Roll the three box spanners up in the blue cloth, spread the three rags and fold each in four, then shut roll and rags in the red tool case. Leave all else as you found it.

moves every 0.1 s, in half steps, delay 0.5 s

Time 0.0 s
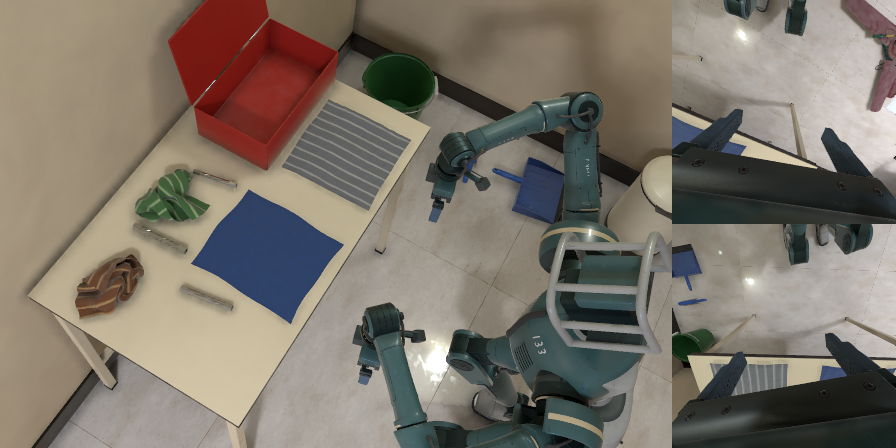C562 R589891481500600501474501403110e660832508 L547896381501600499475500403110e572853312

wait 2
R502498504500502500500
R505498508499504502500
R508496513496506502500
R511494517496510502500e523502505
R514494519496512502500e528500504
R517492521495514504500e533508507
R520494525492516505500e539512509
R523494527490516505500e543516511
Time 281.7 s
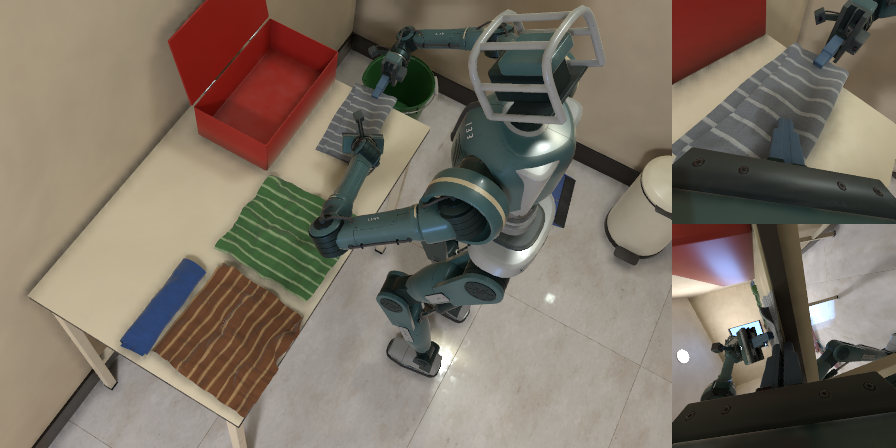C562 R559939595452524416512597521003e639887607 L547938557500567574600500501000e524882448

R493466486527500484500
R491468485529500485500
R490468482528500487500
R490470479526500486500
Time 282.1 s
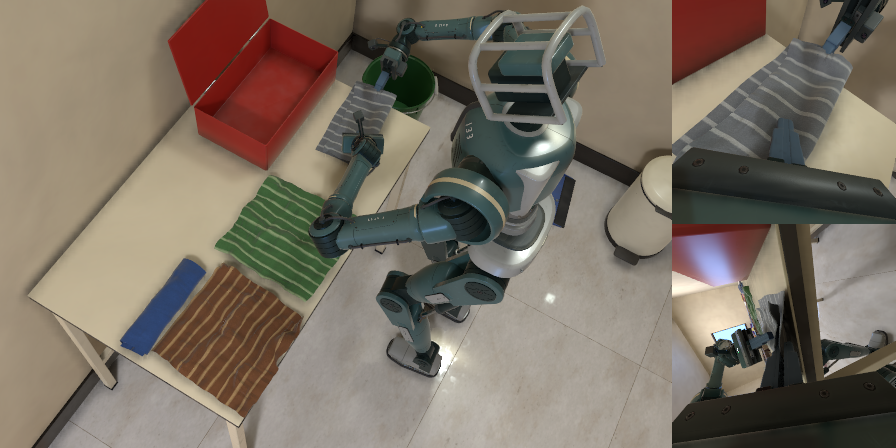C562 R558934594455539420519592535003e644879612 L547938557499567574600500501000e524882448

R490472479527500484500
R489476476530500484500
R489478473530500484500
R486480474530500484500
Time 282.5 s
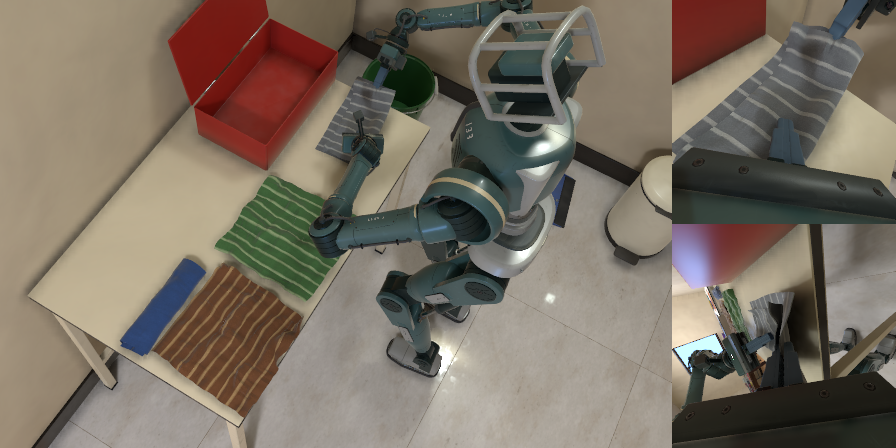C562 R556926591461561431529580553003e647870617 L547938557500567574600500501000e524882448

R486482474530500484500
R487482472530500484500
R487484472530500484500
R485488471530500484500
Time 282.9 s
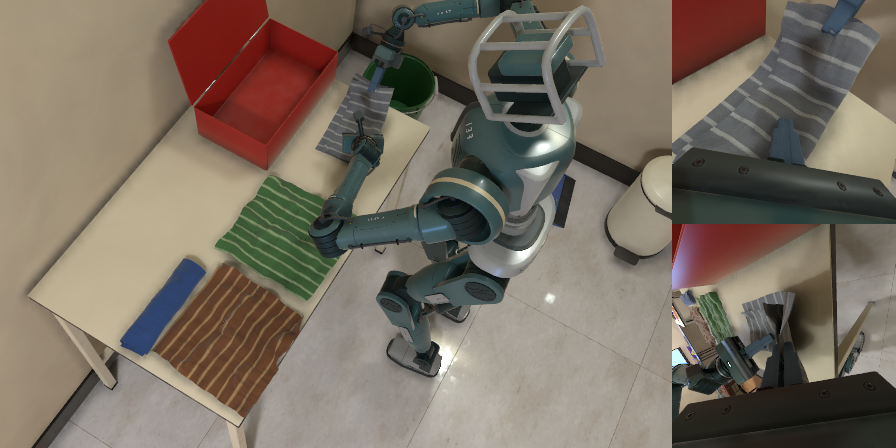C562 R554920586469578446538563568003e643863619 L547938557499567574600500501000e524882448

R484490470530500484500 L501500498
R483492467530500484500 L503492488
R485494469530500484500 L504484476
R483496467529500485500 L505478467
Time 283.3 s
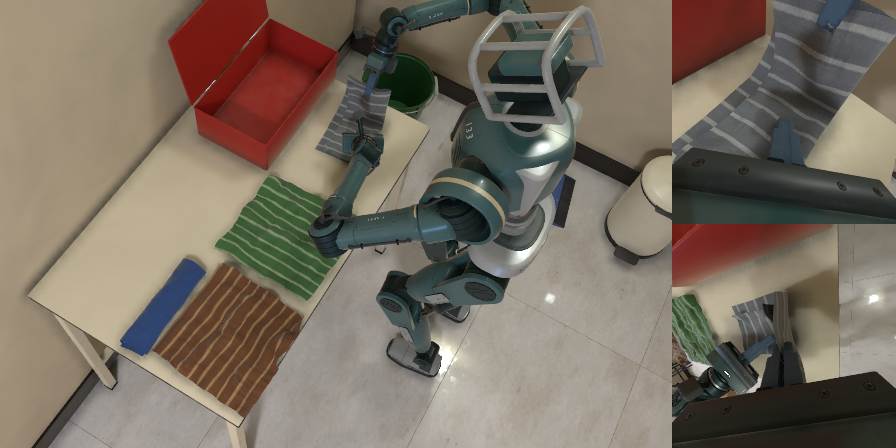C562 R551916580480591465544540580003e633858619 L547938557499567574600500501000e524882448

R483500467528500487500 L508476462
R486504467526500486500 L510474456
R483508467525500488500 L512474453
R483512467525500488500 L513472447e497482450
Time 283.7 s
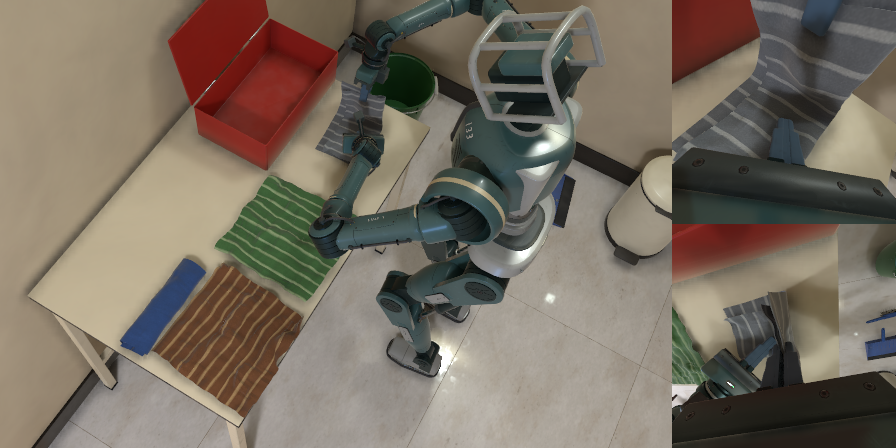C562 R547913573492599487548515586003e617854614 L548937556500567574600500501000e524882447

R485516469522500488500 L517470442e497478446
R486518470521500490500 L518470440e501478443
R486522470519500489500 L516470439
R485526471518500490500 L516470439
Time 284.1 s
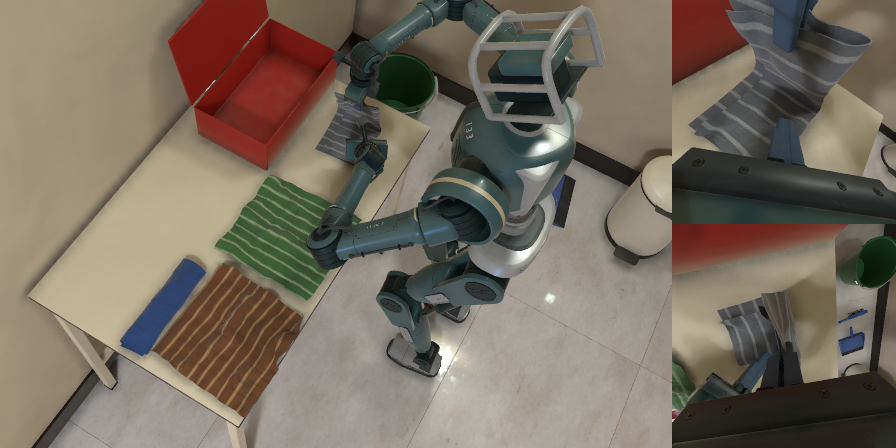C562 R543913565504600508549491587003e600851605 L549932548499567574600500501000e523880439

R488528475517500492500 L516472443
R494518487 L510484466
R498506496503500499500
R500500500 L501500503
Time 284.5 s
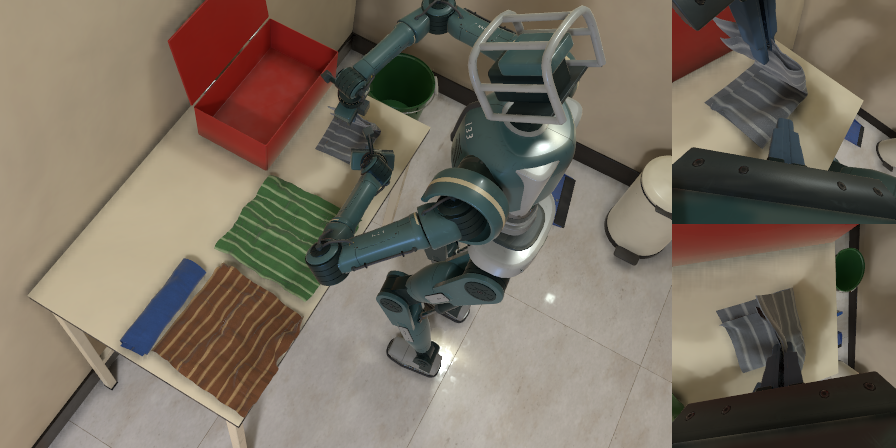C562 R540917558513596525547472584003e587852593 L552925535499567574600500501000e523876427

hold
hold
hold
R495510492504500498500 L500500500
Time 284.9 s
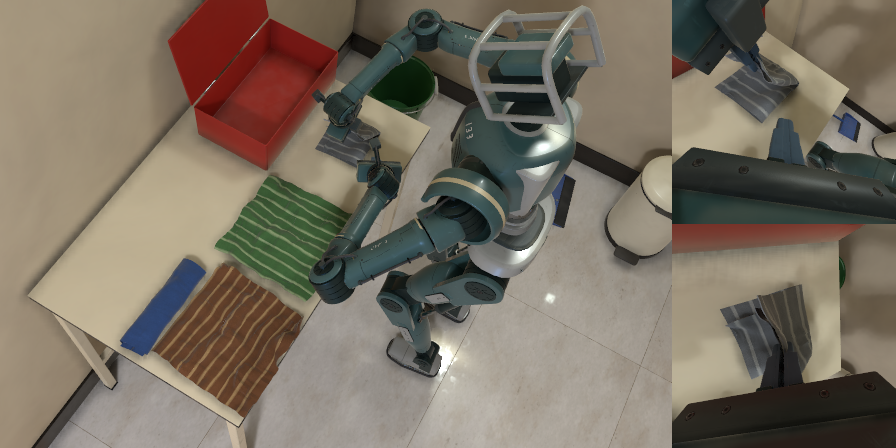C562 R537922553520591536545459580003e580854582 L555919524499567574600500501000e525872416

R491518485509500494500
R490522482510500492500
R492522483512500493500
R494522484510500495500
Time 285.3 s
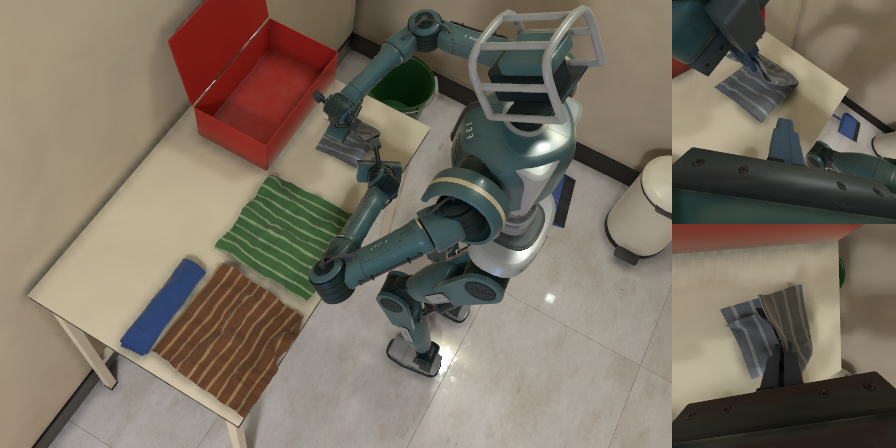C562 R537922553519591536545459579003e580854581 L555919524499567574600500501000e525872416

R494522484508500495500
R493522486508500495500
R494522487509500497500
R494522487509500497500
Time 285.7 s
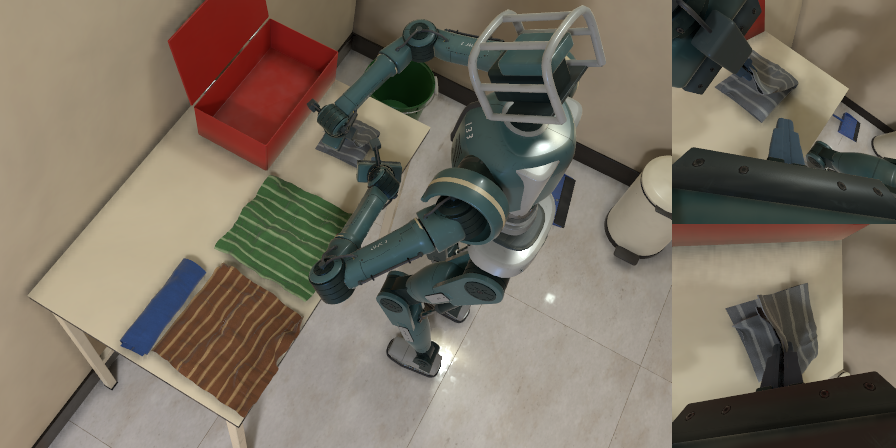C562 R536926550524588541543452577003e577856575 L555919524499567574600500501000e525872416

R495522490507500497500
R497514493
hold
hold
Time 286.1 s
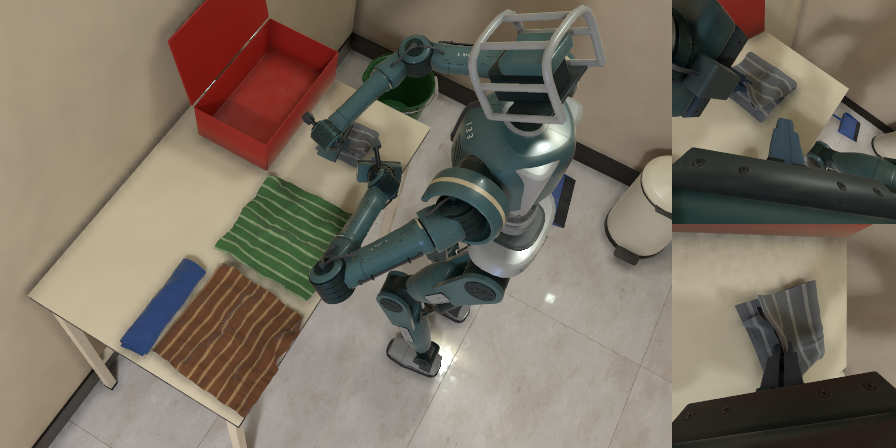C562 R534931547527584547541445573003e575860565 L555919524499567574600500501000e525872416

hold
R498498499500500500512
R497498498497500501516
R495494492493500503500
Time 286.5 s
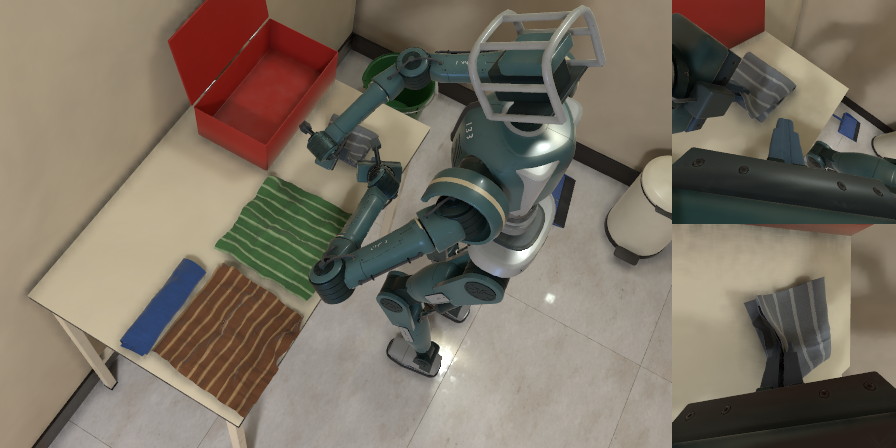C562 R533934545529581551540442571003e574863558 L555919524499567574600500501000e525872416

R493490488491500506518
R493486486490500505500
R492482483487500506511
R493476486485500509500
R494468487480500513505
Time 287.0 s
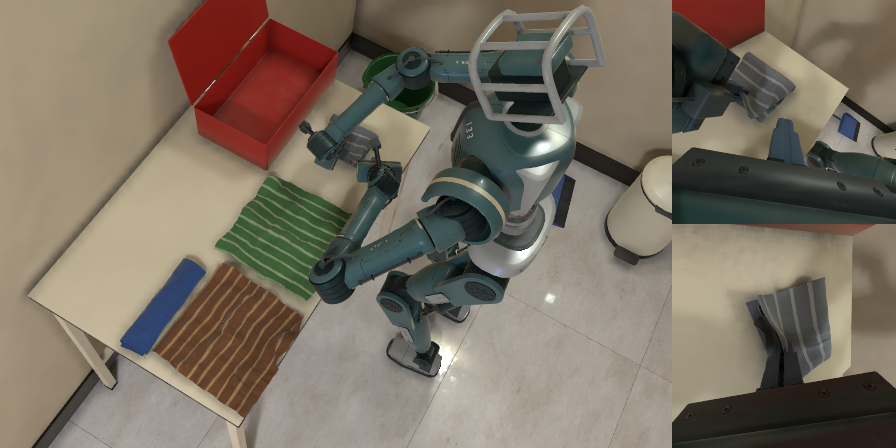C562 R533934545528582549540443572003e574863558 L555919524499567574600500501000e525872416

R495460490474500514500
R495458492472500513500
R498472496483500508500
R500490500493500503500
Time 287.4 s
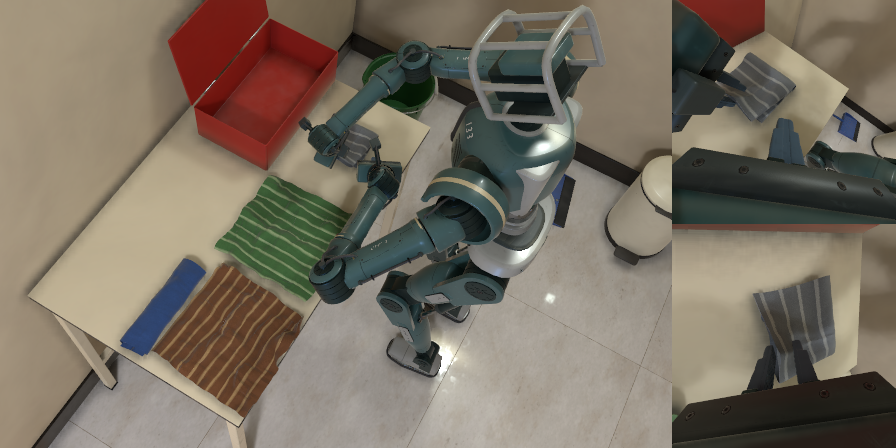C562 R531930541524588542543452576025e574861561 L555919524499567574600500501000e525872416

hold
R500502500
hold
hold
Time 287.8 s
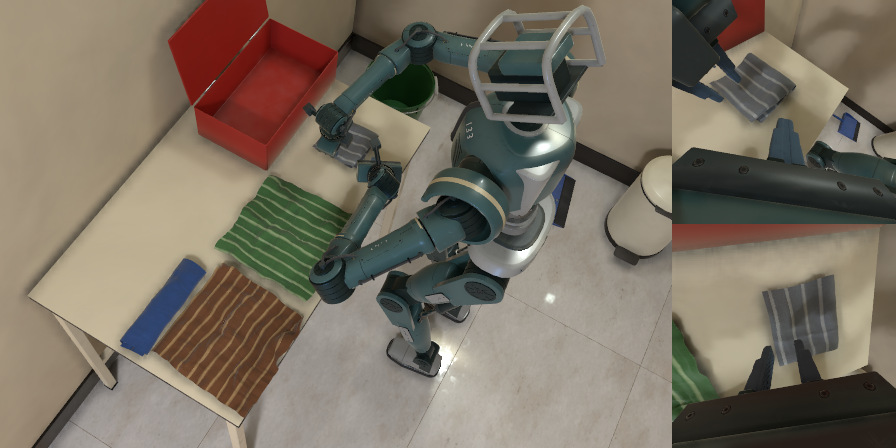C562 R530922539514596525547471583030e576856572 L556919524499567574600500501000e525872416

hold
R502502501
hold
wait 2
R514498512494486501500 L497502493494504501510
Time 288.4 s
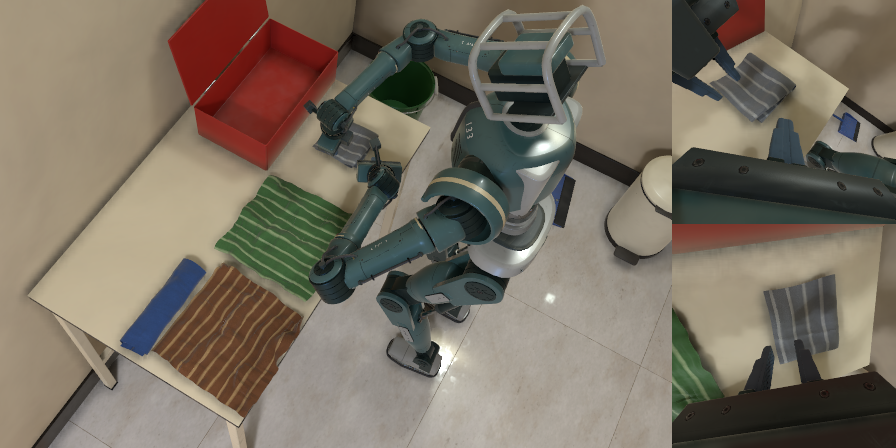C562 R530922539514596524547473584030e577856574 L555919524499567574600500501000e525872416

R527496525491472503500 L496502488486510503508
R532494531488468504500 L495502485483510503500
R534494529486468503500 L495504485485510505500
R535494527488468504500 L497504483485512505503
R535496527487468506503 L495504485483512503505
